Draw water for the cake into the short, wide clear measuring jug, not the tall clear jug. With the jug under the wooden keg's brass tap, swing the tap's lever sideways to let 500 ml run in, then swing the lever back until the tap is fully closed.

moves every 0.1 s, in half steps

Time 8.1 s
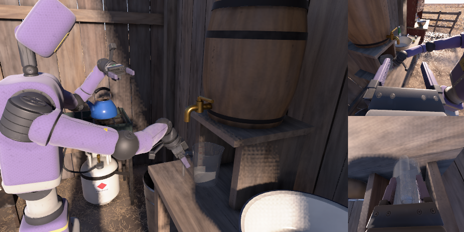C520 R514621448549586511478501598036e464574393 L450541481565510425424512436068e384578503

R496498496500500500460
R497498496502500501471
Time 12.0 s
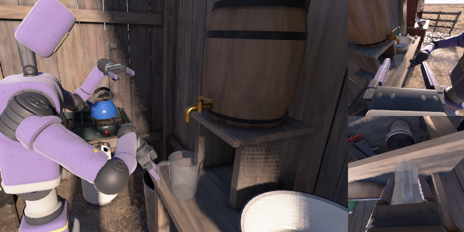C520 R485620427549586511479499598052e463582365 L450541481565510425424512436068e384578503

R453464487507506504500e507488495
R466446492513514506500e518468496
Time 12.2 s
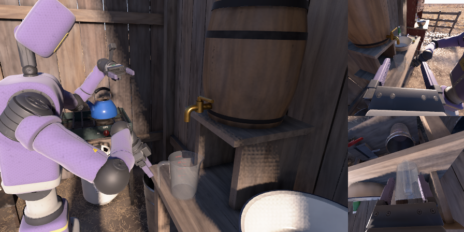C520 R480615426548587513482496598052e463581364 L450541481565510425424512436068e384578503

R484432496518518509495e520462496
R501424498523522512500
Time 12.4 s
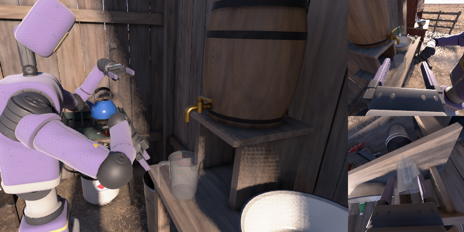C520 R479607426546587516489488599047e465576364 L450541481565510425424512436068e384577503

R513422496526524511491
R523424494526524511500
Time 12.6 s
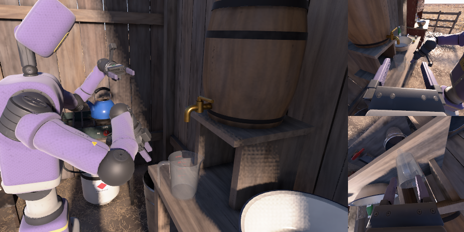C520 R481599425544588520499478598041e467573363 L450541481565510425424512436068e384578503

R530428488526524511496
R538432488526524511500
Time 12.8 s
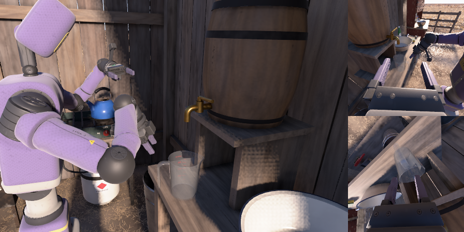C520 R484591424542587525509469594037e467570361 L450541481565510425424512436068e384578503

R541432485526524511496
R542430483526526511500
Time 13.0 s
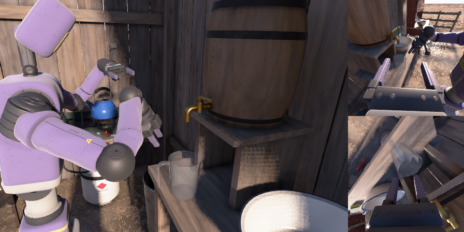C520 R489583423541586530520460590033e468568359 L450541481565510425424512436068e384578503

R541426480526526511500
R538424481526524511500
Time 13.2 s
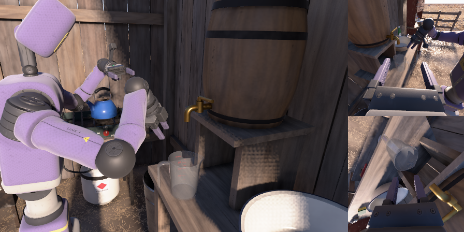C520 R494575421540585534530453583033e468564357 L450541481565510425424512436068e384578503

R535420484526524511500
R532418485526524511500
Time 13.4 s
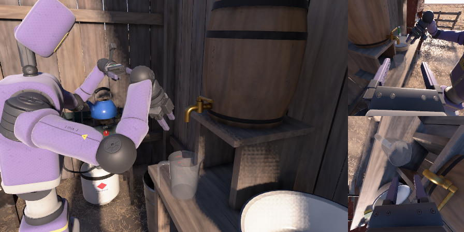C520 R498566419539583539540446574033e469561357 L450541481565510425424512436068e384578503

R531422487527524509500
R534428490527524509500
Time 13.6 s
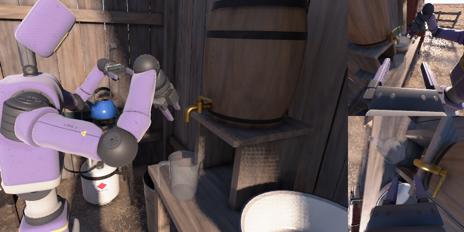C520 R502558418540580544548441564033e470558357 L450541481565510425424512436068e384578503

R543436495526524511500
R550446498524524510500
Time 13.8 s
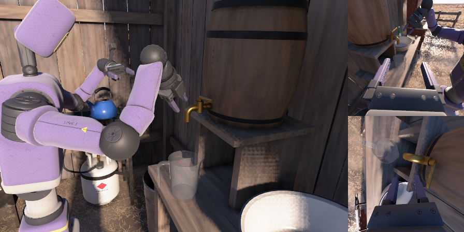C520 R506552418540579547555438556033e471554359 L450541481565510425424512436068e384578503

R558458500524524510500
R569470501524524510500
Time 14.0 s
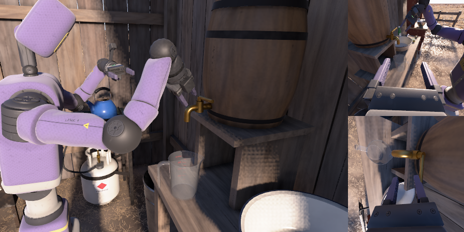C520 R514547418541575551564436542033e471552361 L450541481565510425424512436068e384578503

R566480502523522507500
R553488502518518504500
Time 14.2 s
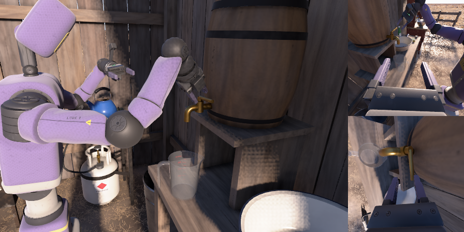C520 R521545419543572554569435532033e472550364 L450541481565510425424512436068e384578503

R534494499510512503500
hold
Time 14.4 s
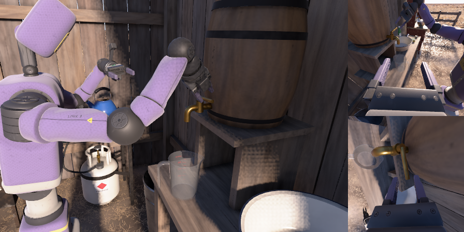C520 R524544419544571555571435528033e472549366 L450541481565510425424512436068e384578503

hold
R498500499501500498500
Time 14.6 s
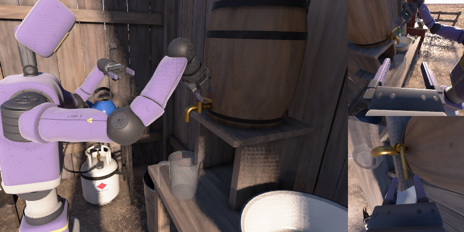C520 R525544419544571554571435528033e472549366 L450541481565510425424512436068e384578503

hold
hold
hold
